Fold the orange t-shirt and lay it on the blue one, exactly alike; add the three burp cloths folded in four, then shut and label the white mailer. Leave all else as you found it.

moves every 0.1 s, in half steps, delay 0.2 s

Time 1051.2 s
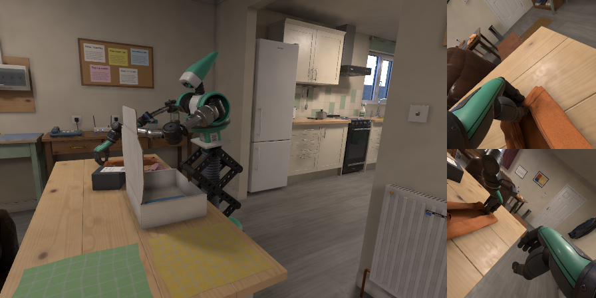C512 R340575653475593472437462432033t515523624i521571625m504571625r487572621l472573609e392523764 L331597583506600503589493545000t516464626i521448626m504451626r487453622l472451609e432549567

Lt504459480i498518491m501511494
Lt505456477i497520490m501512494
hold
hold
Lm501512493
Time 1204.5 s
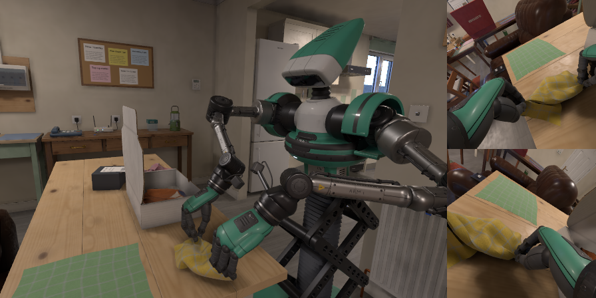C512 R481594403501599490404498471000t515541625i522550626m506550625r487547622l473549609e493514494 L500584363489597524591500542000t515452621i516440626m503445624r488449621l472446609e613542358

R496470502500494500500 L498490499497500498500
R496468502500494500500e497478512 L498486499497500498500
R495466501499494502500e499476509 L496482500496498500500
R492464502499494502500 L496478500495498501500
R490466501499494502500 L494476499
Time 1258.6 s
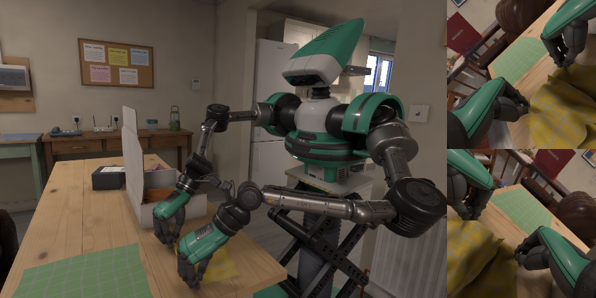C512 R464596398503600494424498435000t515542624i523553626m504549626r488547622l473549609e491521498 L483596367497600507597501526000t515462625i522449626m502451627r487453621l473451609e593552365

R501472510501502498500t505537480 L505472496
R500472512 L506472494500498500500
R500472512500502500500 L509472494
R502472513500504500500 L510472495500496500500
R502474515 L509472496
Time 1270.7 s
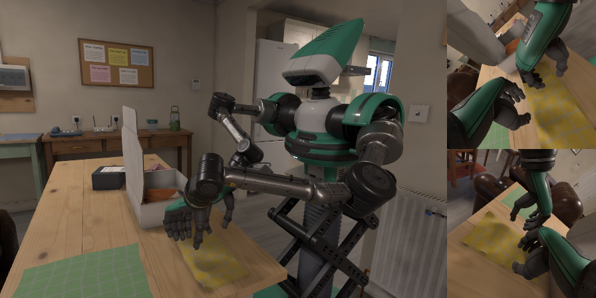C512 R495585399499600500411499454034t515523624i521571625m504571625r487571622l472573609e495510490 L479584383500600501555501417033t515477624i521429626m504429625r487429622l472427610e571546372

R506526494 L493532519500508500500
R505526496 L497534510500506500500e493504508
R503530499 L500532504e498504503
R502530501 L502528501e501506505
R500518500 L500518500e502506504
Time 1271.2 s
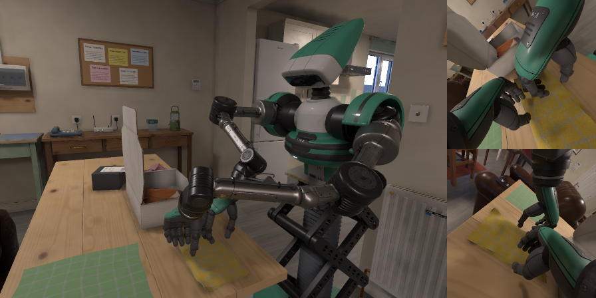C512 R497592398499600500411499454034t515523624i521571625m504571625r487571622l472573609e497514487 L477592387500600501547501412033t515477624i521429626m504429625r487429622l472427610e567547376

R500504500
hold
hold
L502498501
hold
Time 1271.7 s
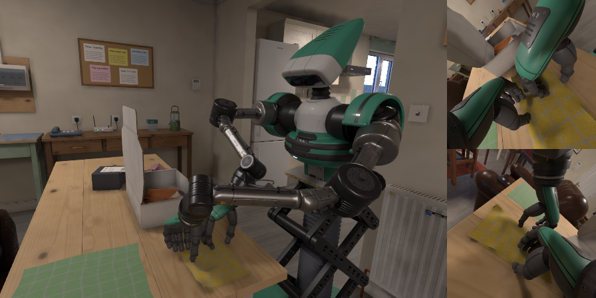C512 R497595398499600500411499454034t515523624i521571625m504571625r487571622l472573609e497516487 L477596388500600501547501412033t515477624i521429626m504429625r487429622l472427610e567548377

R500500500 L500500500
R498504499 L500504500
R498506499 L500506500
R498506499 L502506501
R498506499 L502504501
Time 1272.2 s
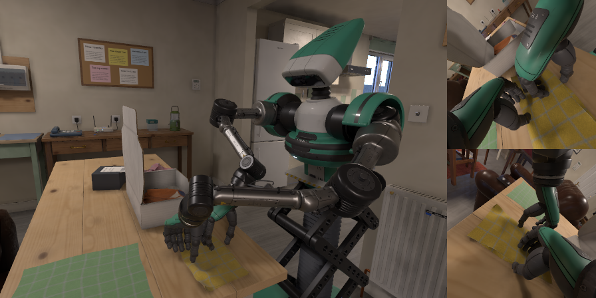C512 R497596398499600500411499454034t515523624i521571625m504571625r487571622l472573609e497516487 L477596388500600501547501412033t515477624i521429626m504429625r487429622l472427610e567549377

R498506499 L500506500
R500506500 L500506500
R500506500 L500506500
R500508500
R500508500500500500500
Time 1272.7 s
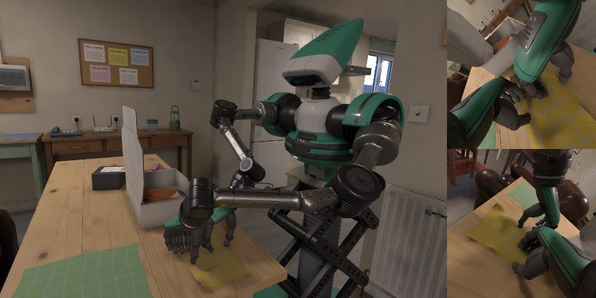C512 R496597397499600500411499454033t515523624i521571625m504571625r487571622l472573609e497517486 L477597388500600501547501412033t515477624i521429626m504429625r487429622l472427610e567549377

L500508500
R499506502
Li500499500
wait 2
Rt500504500i500495500m500496500r500495500l500495500 Lt500495500i500505500m500505500r500505500l500505500
R498506499 L500506500
R497506498m500496500r500495500l500495500 Li500505500m500505500r500505500l500505500
R494508499t500505500i500495500m500495500r500494500l500495500 Lt500495500i500505500m500505500r500505500l500506500
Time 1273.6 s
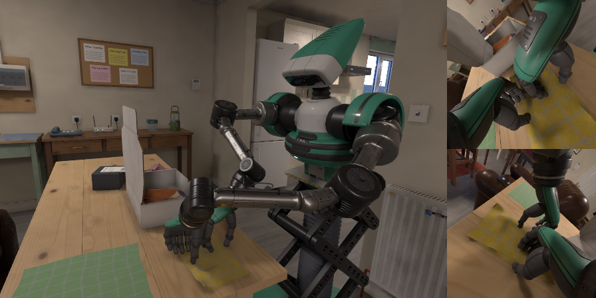C512 R496597397499600499411499454031t515523624i521569625m504570625r487569622l472571609e497518486 L477597388500600501547501412030t515476624i521431625m504431625r487431622l472429610e567549377

R494506499i500495500r500495500l500495500 Lt500495500i500505500m500505500r500505500l500506500
R494506499i500495500m500495500r500494500l500495500 L498508499t500495500i500506500m500505500r500505500l501506500
R494508499t500506500i500494500m500495500r500494500l501495500 Lt500494500i500506500m500505500r500505500l501506500
R494508499t500506500i500494500m500495500r500494500l501495500 Lt500494500i500506500m500505500r500505500l500506500
R494508499t500507500i500494500m500495500r500494500l500495500 L500508500t500493500i500507500m500505500r500505500l500506500
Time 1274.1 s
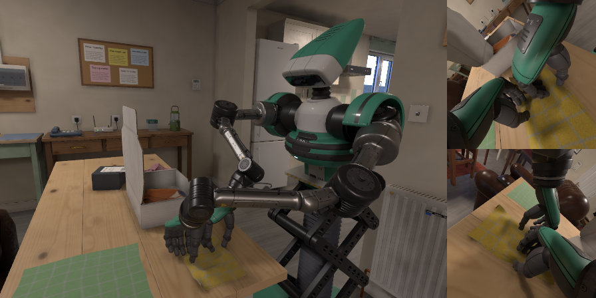C512 R495597397499600499411499454022t515526625i521563626m504563625r487561622l472563609e497518486 L477597388500600501547501412018t515472625i521438626m504439625r487438622l472438610e567549377

R494508499t500508499i500493499m500495500r500494500l500495500 Lt500492499i500508499m500505500r500505500l500506499
R494508499t500509499i500493499m500495500r500494500l500495500 Lt500492499i500508499m500505500r500505500l500506499
Rt500509499i500493499m500495500r500494500l500495500 Lt501491499i500508499m500505500r500506500l500506500
R496506500t500508499i500495500m500495500r500494500l500495500 Lt501497499i500506499m500506500r500506500l500505500
Rt500507500i500495500m500495500l500495500 Li500506498m500506499r500506500
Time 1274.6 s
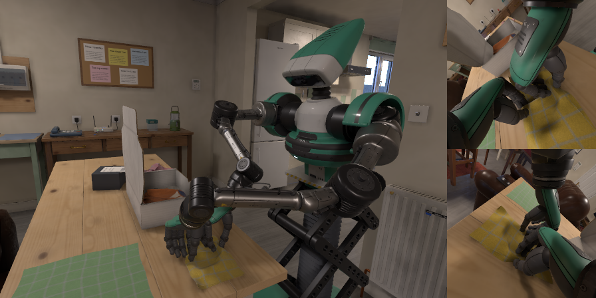C512 R495597396499600499411499454009t515531625i521554625m504555625r487552622l472556609e497518486 L477597388499600501547501412005t514466625i521446626m504446626r487446622l472447609e567549377

Rt500506500i500494499m500495500l500496500 L498508499m500506499
R500508500t500507500m500494500 L499506497t502481495i499508497m500503498
Rt500508499 Lt504468488i498514494m501504497
R501508503t502519493i499490496m501495497 Lt506458479i497520490m501507494
Rt503532486i497482492m501491495 L498506499
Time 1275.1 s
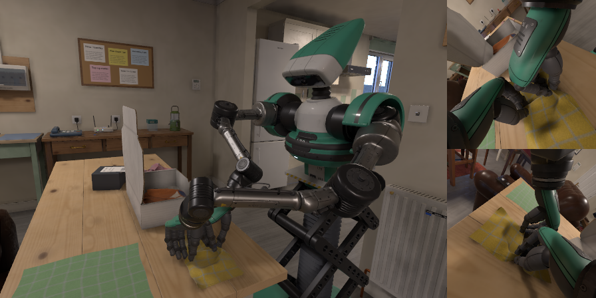C512 R494597396498600499411498454000t515536626i522550626m504550626r487547622l472550609e497518486 L477597388500600501547501412000t514464625i522450625m504451625r487453622l472451609e567549377

Rt505542477i496476488m501488492
Rm501489494
hold
hold
hold
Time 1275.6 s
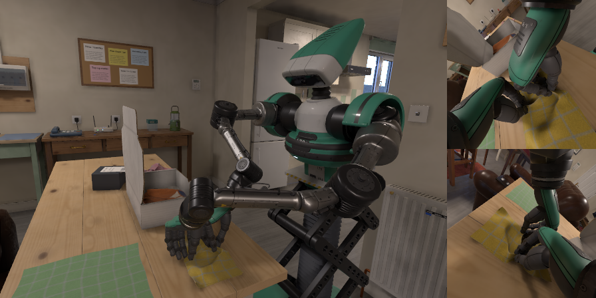C512 R494597396498600499411498454000t516540625i522551626m507549626r487546622l472549609e497518486 L477597388500600501547501412000t514462624i522450626m504449625r487453622l472451609e567549377

R502502501 L498500499
R503494502 L498494499
R503488502 L498486499
R505482503 L498480499
R508478502 L498476499
R508478502 L498476499
R506480501 L498478499
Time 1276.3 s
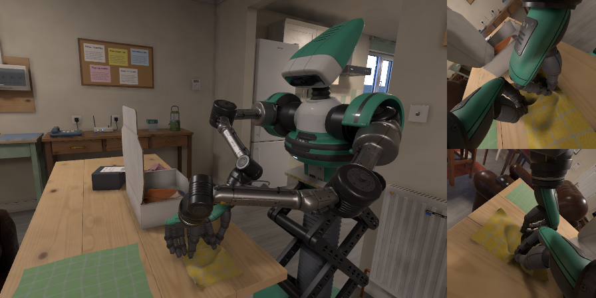C512 R494595396498600499411498454000t516540625i522551626m506549626r487546622l472549609e497517487 L477595388500600501547501412000t514462624i522450626m504449625r487453622l472451609e567549377

R506480501 L497478498
R506482501 L497480498
R505486503 L498482499
R505492503
hold
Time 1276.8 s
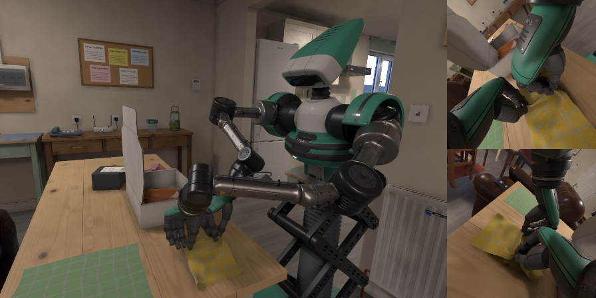C512 R495589397498600499411498454000t516540625i522551626m506549626r487546622l472549609e496514488 L477590388500600502547501412000t514461624i522450626m504449625r487453622l472451609e567547376

hold
hold
R497500498 L492498493
R488500493e504498493 L486498489
R485504491e504498493 L481500489
R485504491 L481502489
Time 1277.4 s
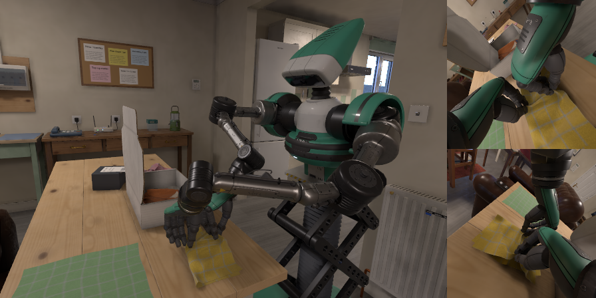C512 R494588396498600499411498454000t516540625i522551626m506549626r487546622l472549609e496514488 L477588387500600502547501412000t514461624i522449626m504449625r487453622l472451609e567546376

R485506491 L483504490
R486508492 L485506493i497522489
R490514494 L488512493
R491518495 L490518494
R493520496 L491520495
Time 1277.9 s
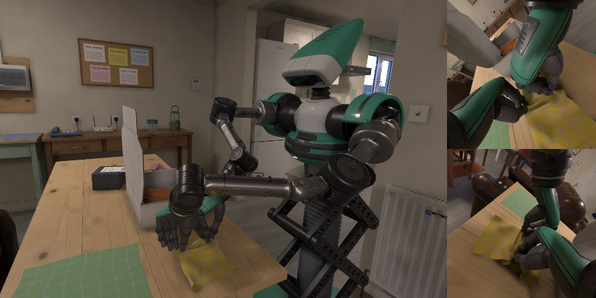C512 R489590394499600500411499454000t516540625i522551626m506549626r487546622l472549609e497515486 L473590385500600502547501412000t514461624i522449626m504449625r487453622l472451609e561543379

R497518498 L495518497
R501512498
L500502500
L500500500
R502500501
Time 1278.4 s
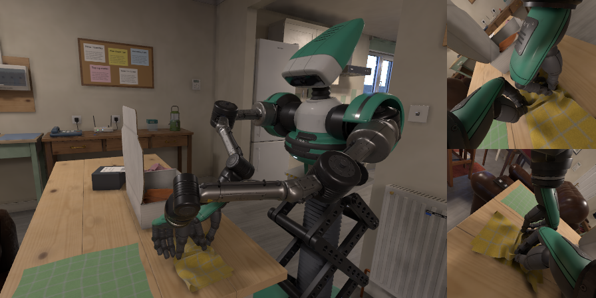C512 R488594393499600499411499454000t516540625i522551626m506549626r487546622l472549609e498518485 L471594384500600502547501412000t514461624i521449626m504449625r487453622l472451609e559543382

Rt504538479r500501500
Rt503528486i497484492m498494495r500504500l500503500
Rt500508495i498499498m499505498r500508500l499508500
Rt499493499i499511500m498512500r499518502l500513500
Rt499489500i499511499m500513500r500512500
Rt500487501i499511499m499511500l500508500
Rt500493501i500505500m500504500r501502498l501505500 Lt506464480
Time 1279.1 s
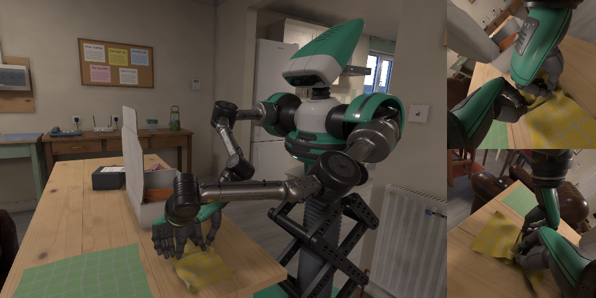C512 R488594393499600499411499454000t515541623i521554626m505555625r487555622l472556609e498518485 L471594384500600501547501412000t514461624i521449626m504449625r487453622l472451609e559543382

Rt500499500i500501500
Rt500503500i500501500m500501500r500499500l501500500
Rt501509499i500498500m500499500r500497500l500497500
R500498500t501513497i500496499m500498499
R500494500t502514496i500494498m500497499
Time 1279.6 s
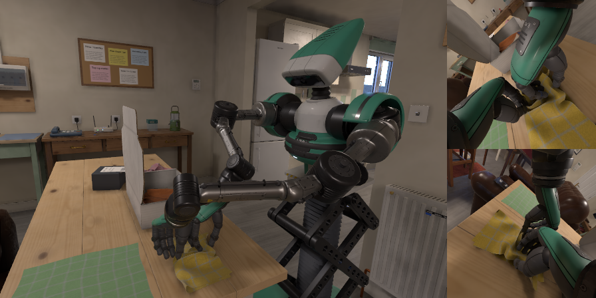C512 R488594393499600500411499454018t515531624i521564625m504564625r488563621l473565609e498518485 L471594384500600501547501412000t514460624i521449626m504449625r487453622l472451609e559543382

R500492500t501508497m500497499r500498500l500498500
R500490500t499489502i500502501m500501501r500503500l500503500
R500486500t499486504i500504502
R502478501t499487503
R502474501t500495501
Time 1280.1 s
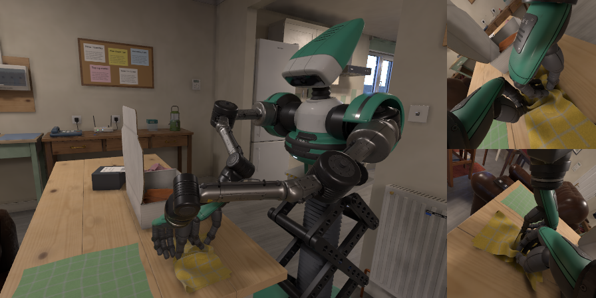C512 R488593393499600500411499454003t516543621i521559624m504561624r488559621l473562609e498517485 L471594384500600501547501412000t514460624i521449626m504449625r487453622l472451609e559543382

R500470500e500480504
R500470500e501480503
R500480500e500490500
Re499496502
hold
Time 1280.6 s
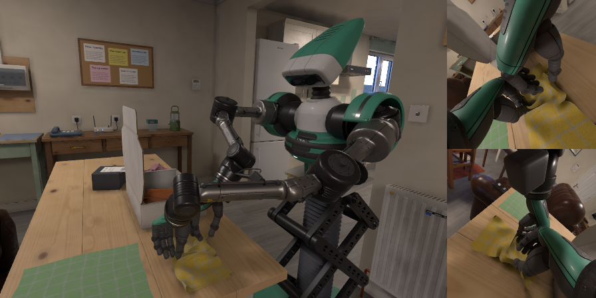C512 R488586393499600499411499454017t515531624i521563625m504563625r488563621l473565609e497513486 L471594384500600501547501412000t514460624i521449626m504449625r487453622l472451609e558542383

hold
hold
R502498504500492500500t500496500i500504500m500504500r500505500l500505500
R505498508500486500500t500492500i500508500m500508500r500508500l500508500
R505496508500484500500t500493500i500507500m500507500
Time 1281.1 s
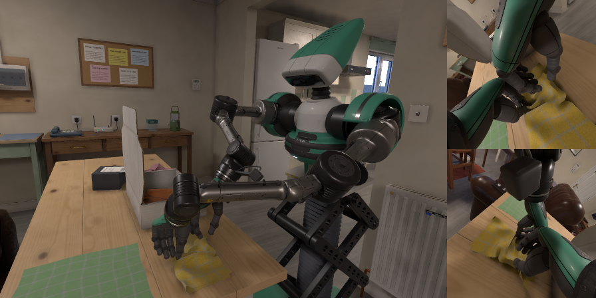C512 R488585393499600500411499454017t515531624i521563625m504563625r488563621l473565609e497513486 L471594384500600501547501412000t514460624i521449626m504449625r487453622l472451609e558543382

R505496508500482500500
R506496506500480500500
R506496506500478500500
R508496507500476500500
R505494508498476499500
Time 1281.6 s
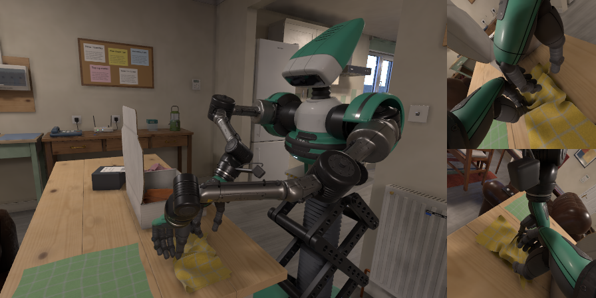C512 R489585395499600499420498440032t515523624i521570625m504570625r488571621l473573609e495512491 L471594384500600501547501412000t514460624i521449626m504449625r487453622l472451609e558543382

R506496509498476499500e490490524
R506496509500476500500
R506498506500474500500
R506500506501472498500
R506498506500472500500
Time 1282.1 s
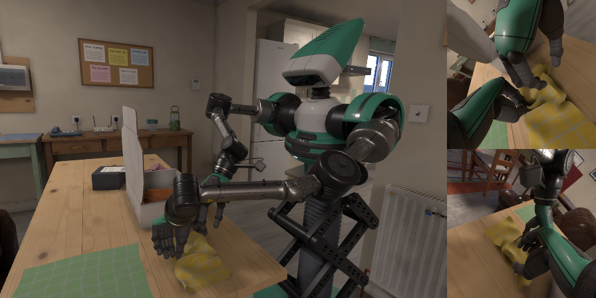C512 R491584396499600498435498424032t515523624i521570625m504571625r488571621l473573609e492510497 L471594384500600501547501412000t514460624i521449626m504449625r487453622l472451609e558543382

R507498504500472500500
R507500504500472500500
R505500503500472500500
R506500501500470500500e497498510
R506500501500470500500
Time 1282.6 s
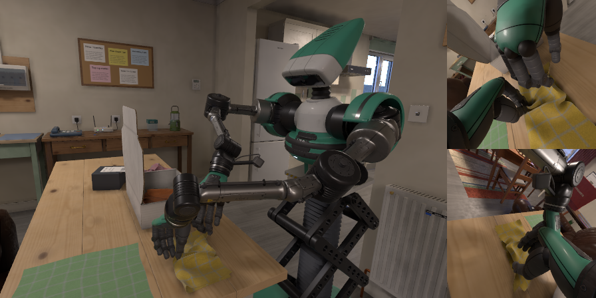C512 R492583398499600498458498409032t515523624i521570625m504571625r488571621l473573609e490511502 L471594384500600501547501412000t514460624i521449626m504449625r487453622l472451609e558543382

R506502501499472502500
R507502500499472502500
R507502500500470500500
R507502500500470500500
R504504500500472500500
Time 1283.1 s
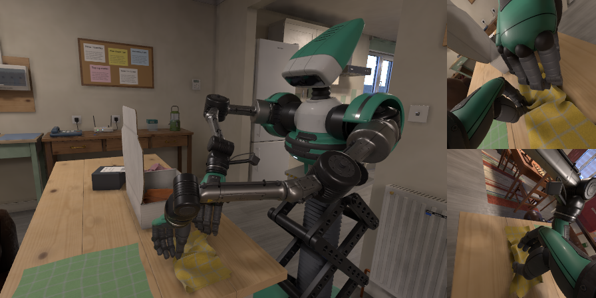C512 R494584398498600498485498401032t515523624i521570625m504571625r488571621l473573609e489512504 L471594384500600501547501412000t514460624i521449626m504449625r487453622l472451609e559543382

R504506500502472501500e501514498
R504504500501472503500
R505504499499474502500
R504506500500476500500
R503504499500476500500
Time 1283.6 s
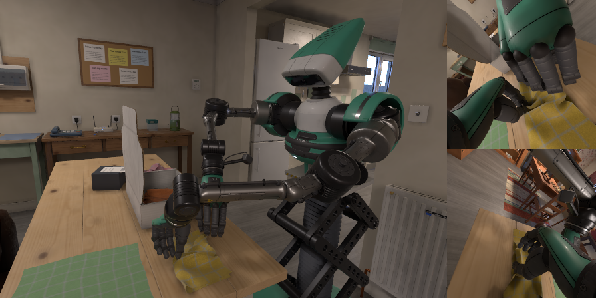C512 R495585398498600498512498401032t515523624i521570625m504571625r488571621l473573609e489516504 L471594384500600501547501412000t514460624i521449626m504449625r487453622l472451609e558542382

R503506499499476502500
R503506499499478502500
R504506500500480500500
R503508499500482500500
R503510499500482500500
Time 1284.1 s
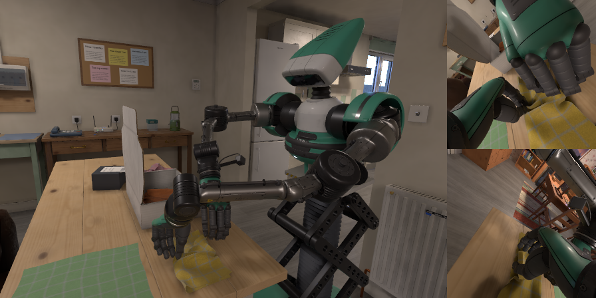C512 R496587397497600497533498406032t515523624i521570625m504571625r488571621l473573609e490523503 L471594384500600501547501412000t514460624i521449626m504449625r487453622l472451609e558542382

R502508501500484500500
hold
R500500500500498500500
hold
hold
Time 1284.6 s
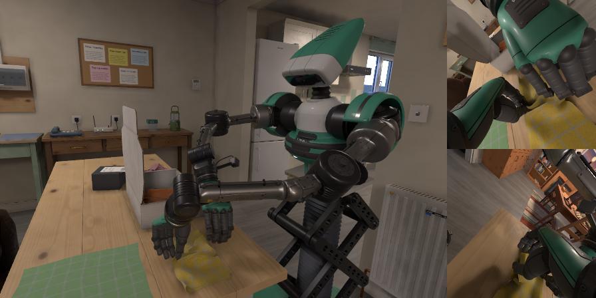C512 R497589397498600496546498411032t515523624i521570625m504571625r488571621l473573609e491527502 L471594384500600501547501412000t514460624i521449626m504449625r487453622l472451609e558542382

R501504498
R502508497501502498500
R503512495501504498500e502496492
R501512494501506498500e502496492
R500512496501506498500
R499514497501506498500
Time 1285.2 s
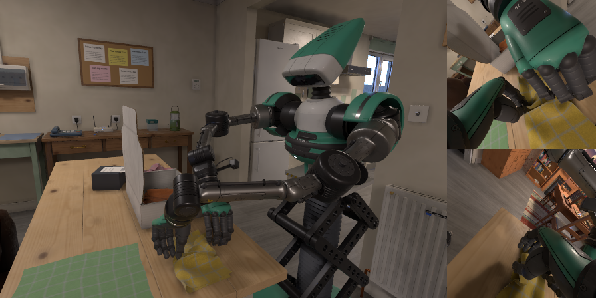C512 R497591397499600497545498411032t515523624i521570625m504571625r488571621l473573609e491527500 L471594384500600501547501412000t514460624i521449626m504449625r487453622l472451609e558542382

R497516498
R497516498
R495514497
R491510495
R488506493
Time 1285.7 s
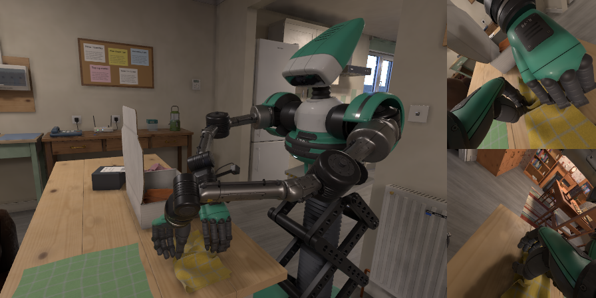C512 R496595396500600498542498409032t515523624i521570625m504571625r488571621l473573609e492529499 L471594384500600501547501412000t514460624i521449626m504449625r487453622l472451609e558542382

R486502492
R485500493
R487500494
R490500494
R491500495
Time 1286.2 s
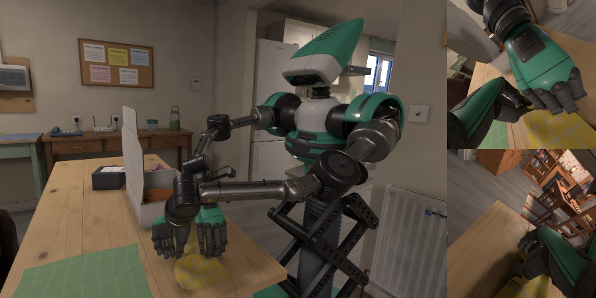C512 R493597394500600498542498409032t515523624i521570625m504571625r488571621l473573609e493531497 L471594384500600501547501412000t514460624i521449626m504449625r487453622l472451609e558542382

hold
hold
hold
R498500499
R497502498
R497506498
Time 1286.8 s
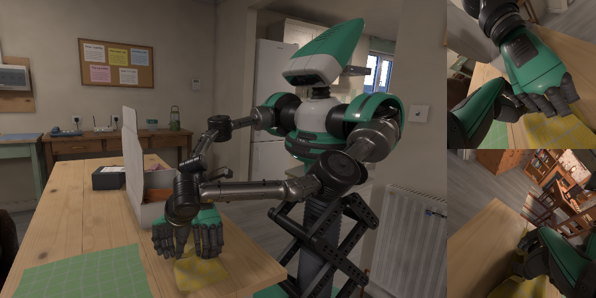C512 R491597393500600498542498409032t515523624i521570625m504571625r488571621l473573609e494531495 L471594384500600501547501412000t514460624i521449626m504449625r487453622l472451609e558542382

R498506499
R500506500
R499508502
hold
Rt499500501
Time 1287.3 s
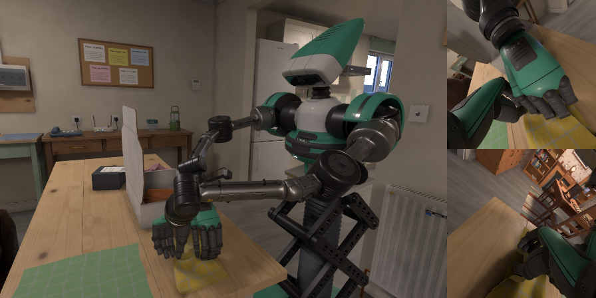C512 R491597392500600498542498409033t516523624i521570625m504571625r488571621l473573609e495532494 L471594384500600501547501412000t514460624i521449626m504449625r487453622l472451609e558542382

R500506500t499500501
hold
hold
Rt499501500
R499508502
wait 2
Rt500506500i500495500m500495500r500495500l500495500
hold
R499506502i500495500m500495500l500495500
Rt500507499i500495500m500495500r500495500l500495500
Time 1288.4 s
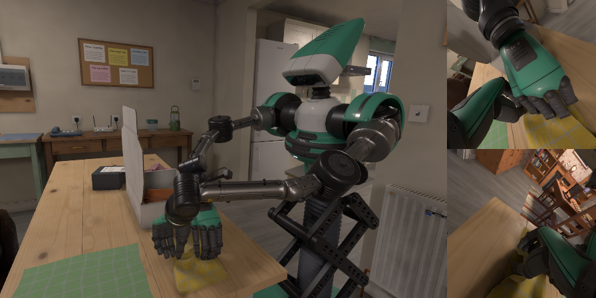C512 R491597392499600498542499409029t515524625i521568625m504568625r488569621l472571609e495532494 L471594384500600501547501412000t514460624i521449626m504449625r487453622l472451609e558542382

Ri500495500m500495500l500495500
Rt500506500i500495500m500495500r500495500l500494500
Rt500504500i500494500m500495500r500495500l500494500
Rt500504500i500494500m500495500r500495500l500494500
Rt500506500i500494500m500495500r500495500l500494500
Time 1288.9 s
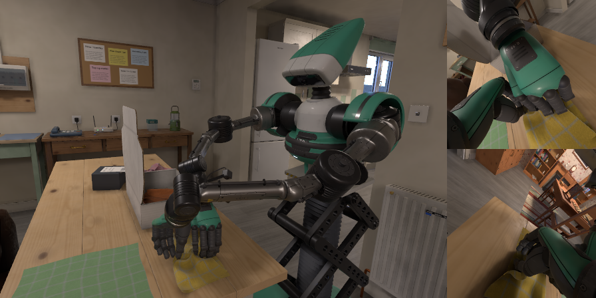C512 R490597392499600498542498409015t515531625i521561626m504561625r488562621l472563609e494532494 L471594384500600501547501412000t514460624i521449626m504449625r487453622l472451609e558543382

R500508500i500494500m500495500r500495500l500494500
Rt500507500i500494500m500495500r500495500l500494500
Rt500508499i500493499m500495500r500495500l500494500
R500506500t500508499i500493498m500494500r500495500l500495500
Rt500508499m500494499r500495500
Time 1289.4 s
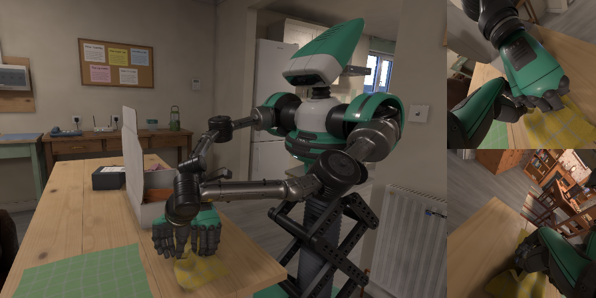C512 R490597392499600498542498409003t515535625i521553626m504554626r488554622l472553610e495532494 L471594384500600501547501412000t514460624i521449626m504449625r487453622l472451609e558542382

R499506502t500507500m500495500r500495500
Rt500508499
R499508502i499499500m500499500
Rt502517493i498491497m501496498
Rt504531485i498484493m501492495
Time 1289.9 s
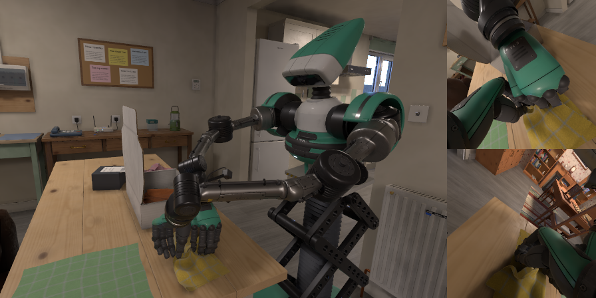C512 R490597392500600498542498409000t515540626i522550626m504548626r488548622l472549610e494532494 L471594384500600501547501412000t514460624i521449626m504449625r487453622l472451609e558542382

R499506502t505538478i498478489m501490494
hold
R499506502
hold
hold
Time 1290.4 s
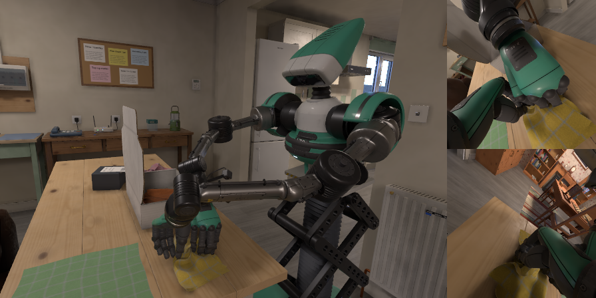C512 R490597392500600498542498409000t514547623i521551626m505546624r488547622l472549610e494532494 L471594384500600501547501412000t514460624i521449626m504449625r487453622l472451609e558543382

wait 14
R501506503
R501500503 L500498500
R501496505 L500496500
R501488505 L502494501
R502482504 L502492501
R503480502 L504490500
R504480505 L504488500
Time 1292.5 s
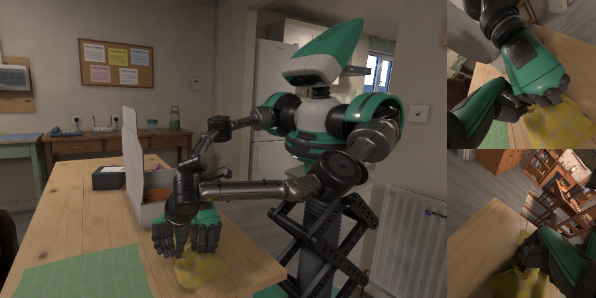C512 R491596393500600498542498409000t514547623i521551626m505546624r488547622l472549610e494532495 L471593384500600501547501412000t514460624i521449626m504449625r487453622l472451609e559543382

R502480504 L503488502
R502478504 L502486501
R502478504 L502484501
R502480504 L503482502
R505480503 L504482500
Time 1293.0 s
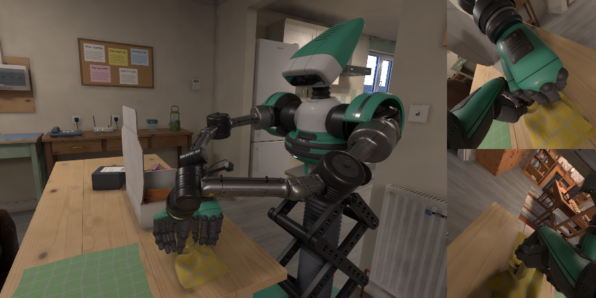C512 R491591394499600498542498409000t514547623i521551626m505546624r488547622l472549610e493529497 L471590384500600501547501412000t514460624i521449626m504449625r487453622l472451609e560542381

R503482502t501496501i500499500m499505501r500504500l500503500 L503482499
R503484502t500495501i501500500 L503482499
R503488502t500496500 L502486501
R502492501t499501499i500497499m499502501 L502492501
Rt500502498i500499499
